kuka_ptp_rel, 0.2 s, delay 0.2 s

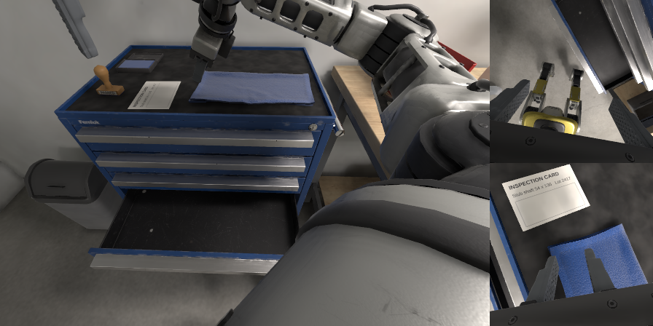R joints 84 64 -68 101 -105 79 -1, 539 -321 1039, 52 6 -85, 53 -81 27, 37. L joints 136 8 -95 83 -45 98 -104, 340 -27 1197, 0 0 -100, 0 -100 0, 110. Torso joints 387. Camera 98 -54 1258, 49 -46 -74, -68 -73 0

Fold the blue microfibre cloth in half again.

R: PTP_REL {A1 0.99, A2 -2.37, A3 -0.52, A4 -1.79, A5 -2.79, A6 3.91, A7 7.76}
R: GRIP(40.3)
